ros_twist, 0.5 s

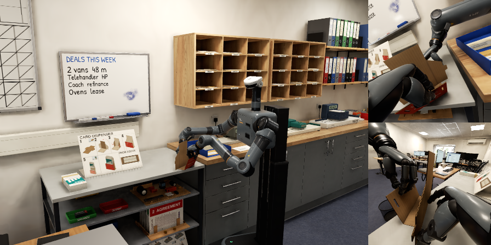R 482 -270 924, -22 50 -84, 80 58 14, 49, tips 17 2 123, 28 90 125, 6 44 75, -13 40 67. L 441 -174 960, -10 -28 -95, -61 77 -17, 0, tips 17 -39 123, 24 -52 124, 6 -52 123, -13 -51 120. Base. Camera 1041 1784 1614, -25 -95 -19, -97 26 0

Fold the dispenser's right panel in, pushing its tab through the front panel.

right_twist: {linear: {x: -0.015, y: 0.029, z: 0.000}, angular: {x: 0.00, y: 0.00, z: -0.69}}
right_gripper: {position: 0.049}
right_thumb: {thumb_x: 0.000, thumb_y: 0.000, thumb_z: 0.000}
right_index: {index_x: 0.000, index_y: 0.002, index_z: 0.002}
right_middle: {middle_x: 0.000, middle_y: 0.000, middle_z: 0.000}
right_ring: {ring_x: 0.000, ring_y: 0.000, ring_z: 0.000}
left_twist: {linear: {x: 0.000, y: 0.000, z: 0.000}, angular: {x: 0.00, y: 0.00, z: 0.00}}
left_gripper: {position: 0.000}
left_thumb: {thumb_x: 0.000, thumb_y: 0.000, thumb_z: 0.000}
left_index: {index_x: 0.000, index_y: 0.000, index_z: 0.000}
left_middle: {middle_x: 0.000, middle_y: 0.000, middle_z: 0.000}
left_ring: {ring_x: 0.000, ring_y: 0.000, ring_z: 0.000}
cmd_vel: {linear: {x: 0.000, y: 0.000}, angular: {z: 0.000}}
